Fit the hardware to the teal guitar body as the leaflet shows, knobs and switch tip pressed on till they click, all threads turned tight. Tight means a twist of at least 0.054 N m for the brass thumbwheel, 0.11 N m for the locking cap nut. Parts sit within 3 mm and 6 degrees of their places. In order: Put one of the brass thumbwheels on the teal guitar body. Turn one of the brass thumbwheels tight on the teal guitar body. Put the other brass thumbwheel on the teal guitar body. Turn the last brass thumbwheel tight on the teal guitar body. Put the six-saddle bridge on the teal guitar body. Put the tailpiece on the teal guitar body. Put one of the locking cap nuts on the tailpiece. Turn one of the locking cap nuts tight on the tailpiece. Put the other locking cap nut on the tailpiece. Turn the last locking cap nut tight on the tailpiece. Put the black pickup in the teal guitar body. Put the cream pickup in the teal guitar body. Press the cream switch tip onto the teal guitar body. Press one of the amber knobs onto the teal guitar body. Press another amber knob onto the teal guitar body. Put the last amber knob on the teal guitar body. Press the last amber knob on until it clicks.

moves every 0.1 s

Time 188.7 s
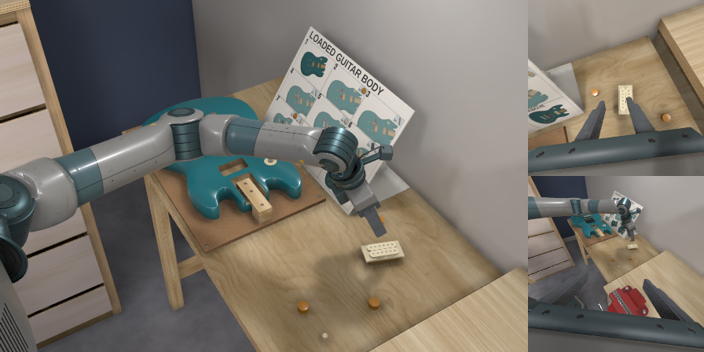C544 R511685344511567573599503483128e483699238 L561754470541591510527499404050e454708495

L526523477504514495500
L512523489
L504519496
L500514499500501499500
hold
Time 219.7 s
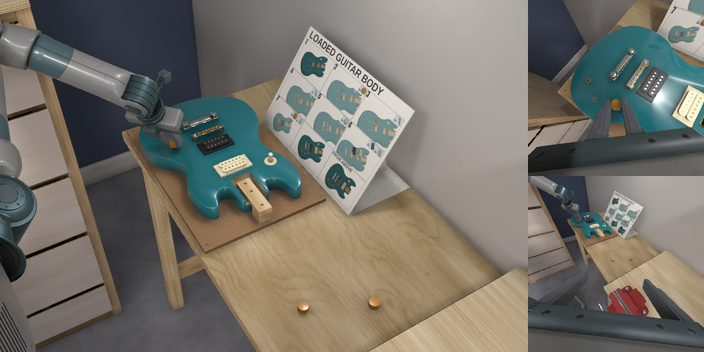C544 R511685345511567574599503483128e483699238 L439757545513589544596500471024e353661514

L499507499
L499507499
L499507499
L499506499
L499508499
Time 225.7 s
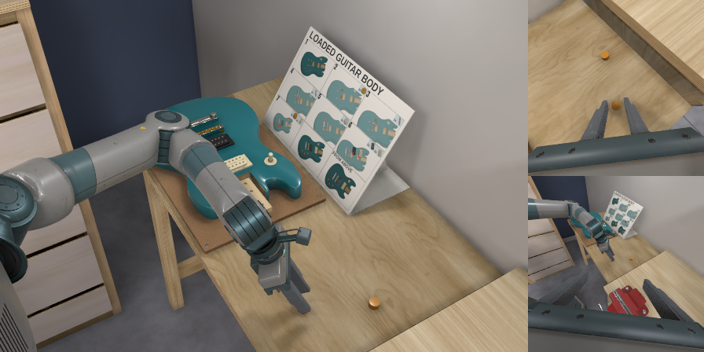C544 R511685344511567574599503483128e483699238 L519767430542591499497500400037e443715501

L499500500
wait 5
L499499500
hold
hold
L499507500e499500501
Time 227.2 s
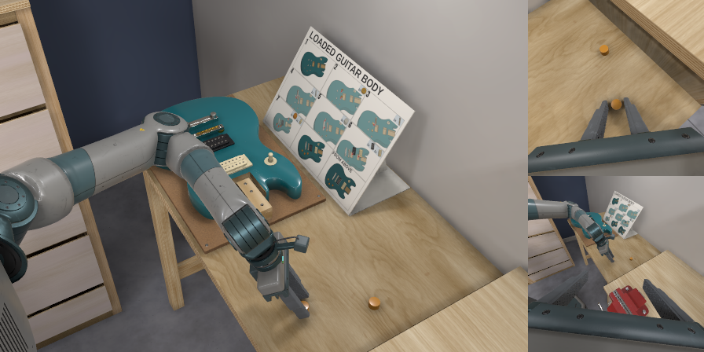C544 R511685345511567574599503483128e483699238 L518773431542591499498500400037e441716501

hold
hold
L499500499500500500479
hold
hold
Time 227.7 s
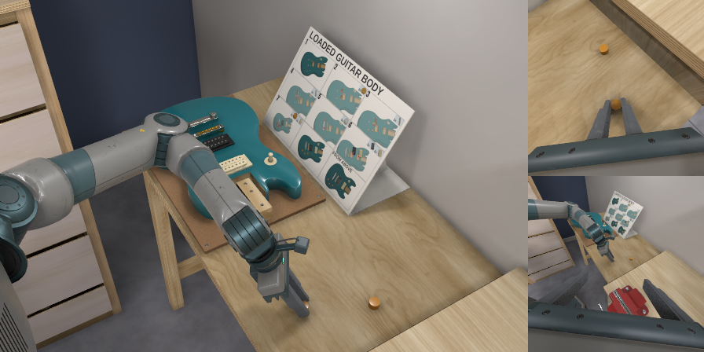C544 R511685344511567574599503483128e483699238 L518774431543591499498500400023e441717501

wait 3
L499489500500500500490
L499476501
L496459505500499500500
L491447511499496501500
L479443525499491503500
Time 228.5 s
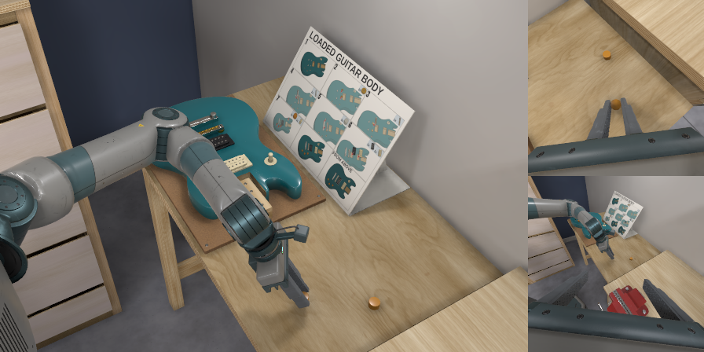C544 R511685345511567574599503483128e483699238 L518764432542591499499500400023e442713502

L468445540498485504500
L457457554498480505500
L450470563498476506500
L446482569498474506500e439467532
L444490572498473506500
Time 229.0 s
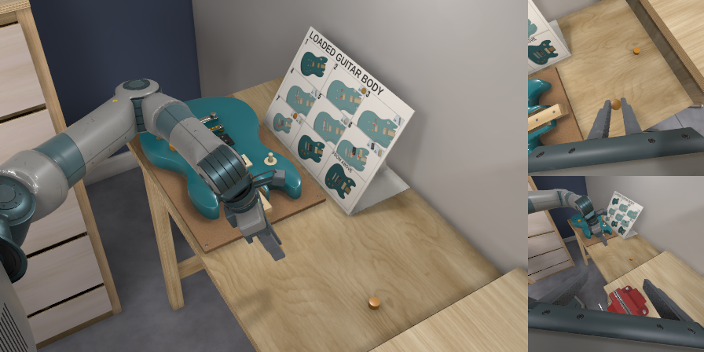C544 R511685345511567574599503483128e483699238 L503749452536593507524497403023e426700513

L443495573499472506500
L443498573499472505500
L443499572500472504500
L443499572501472504500
L443499572501472503500
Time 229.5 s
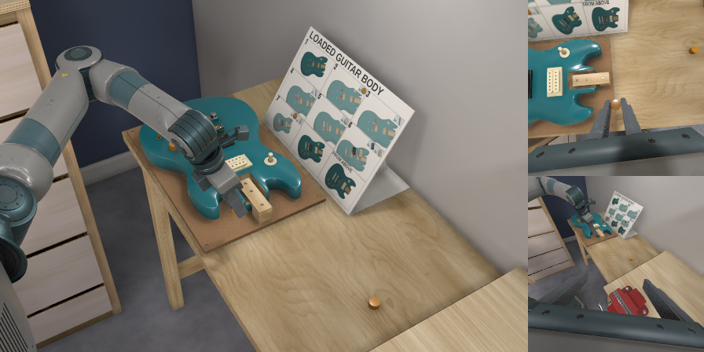C544 R511685345511567574599503483128e483699238 L481748480526595517558498418023e396686521

L443498572502471502500
L442498572503471501500
L443498571503472501500e436462492
L443498572504472500500
L443498572504472500500
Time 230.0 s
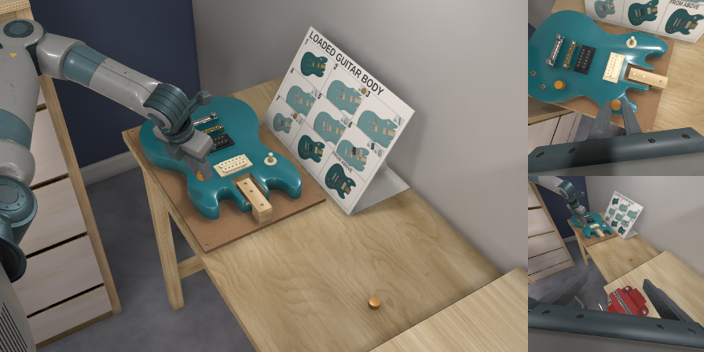C544 R511685345511567574599503483128e483699238 L459748508516595527584501446023e370670520

L443498572505472499500
L443499571505472498500
L443500571506473498500
L445502568507474497500e469486486
L451506560506477498500
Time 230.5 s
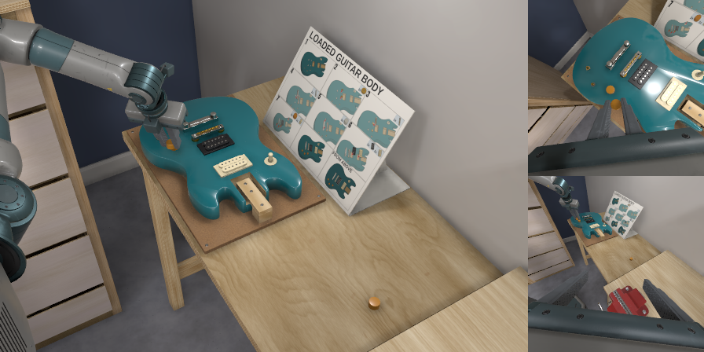C544 R511685345511567574599503483128e483699238 L437748536506593537598502480023e352659513

L461510548505482498500
L474513531504488498500
L486515516
L494513505
L497509501
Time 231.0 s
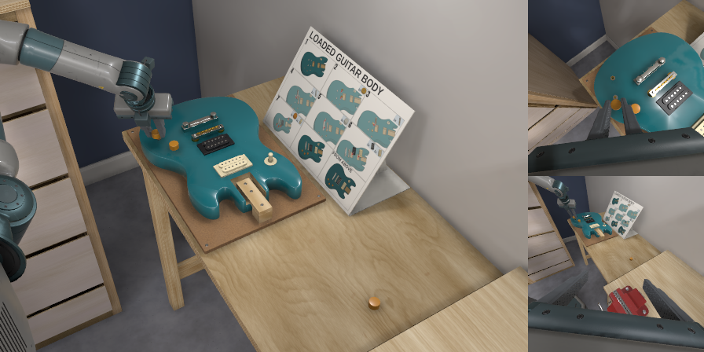C544 R511685345511567574599503483128e483699238 L427753549501590543600500497023e348659511

L499505499
hold
hold
hold
L499499499
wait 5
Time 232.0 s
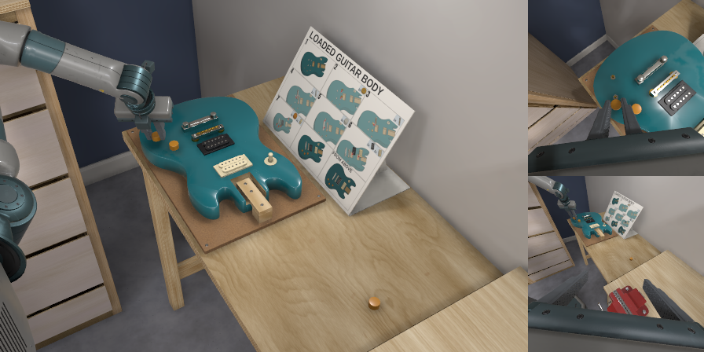C544 R511685345511567574599503483128e483699238 L427755549501590543600500497023e349659512

L499500507
L499502514
L500503516
L500502513
L500501507
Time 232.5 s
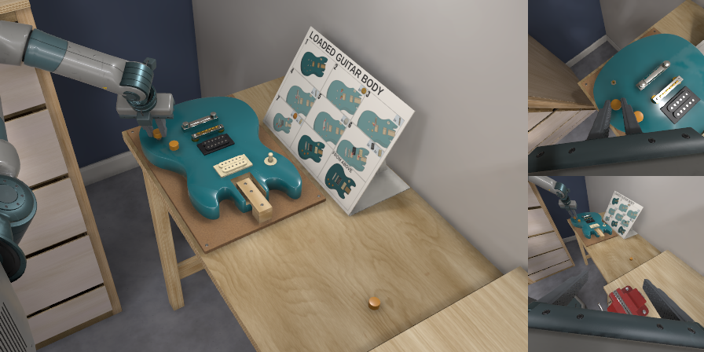C544 R511685345511567573599503483128e483699238 L427756554501591542600500497023e350659512

L499501503
L499503500
L499505500
L499506499
L499506499
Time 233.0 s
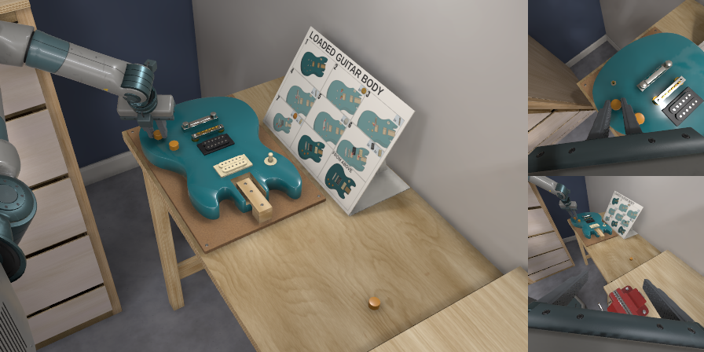C544 R511685345511567574599503483128e483699238 L427758554501590543600500497023e351660513

L499506499
L499507499
L499507499
L499509499
hold
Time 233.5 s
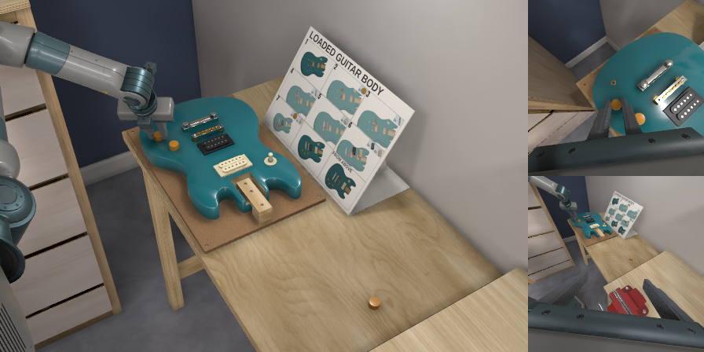C544 R511685344511567574599503483128e483699238 L427759554502590544600499497023e351660513

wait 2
L499504500
L499501500
L499498500
L499497499
hold
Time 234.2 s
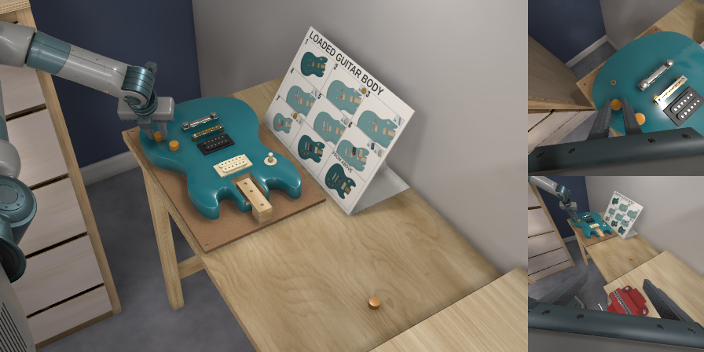C544 R511685345511567573599503483128e483699238 L427759554501590543600500497023e351660513

L499496499
hold
hold
L499496499500500500510
L499496499500500500508
L499497499
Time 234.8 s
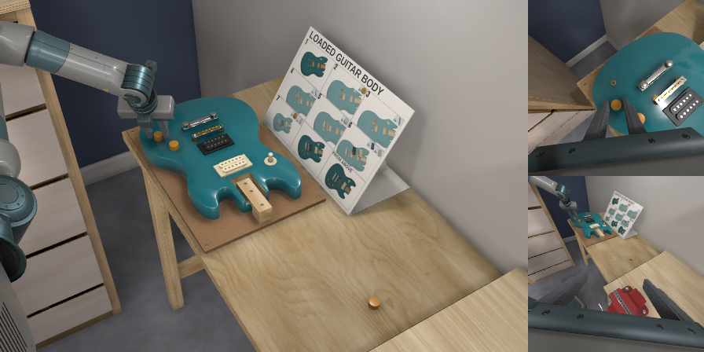C544 R511685345511567574599503483128e482699238 L427758554501591542600500497031e351660513

hold
hold
hold
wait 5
L499499498
hold
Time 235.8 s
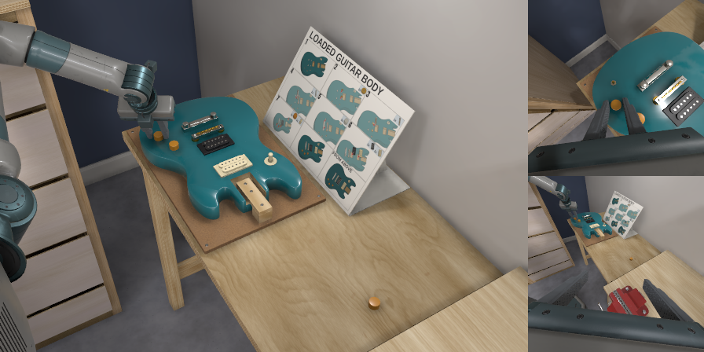C544 R511685345511567573599503483128e483699238 L427759554501591542600500497031e351660513

hold
L499498499
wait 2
L499489499
L501480497500501500500
L515474484499505500500
L530476469498509501500e511506505
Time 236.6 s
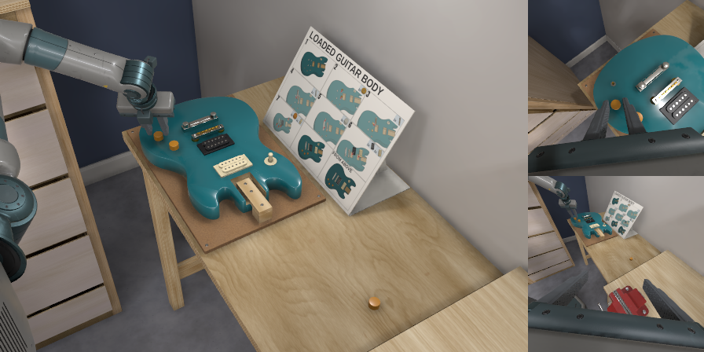C544 R511685345511567573599503483128e483699238 L428754553502591542600500496031e350659512

L548482453497514501500e524514511
L559489443497517501500e535520515
L565494437497519501500e544527518
L567497434497520501500
L568498433497520500500
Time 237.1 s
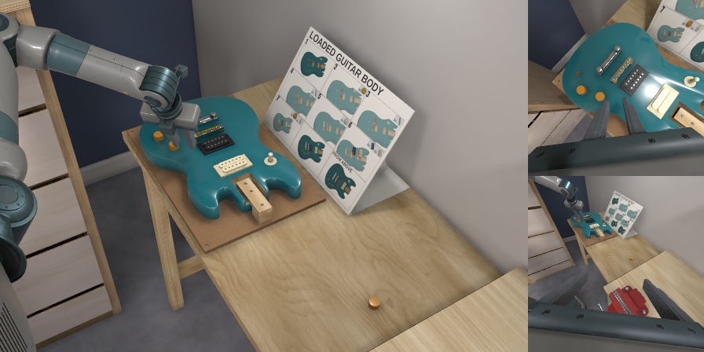C544 R511685345511567573599503483128e483699238 L450750533509592537597501474031e362666517

L568498433497520500500
L568499433498520500500
L568499433498521500500
L568499433498521499500
L568498433499521499500
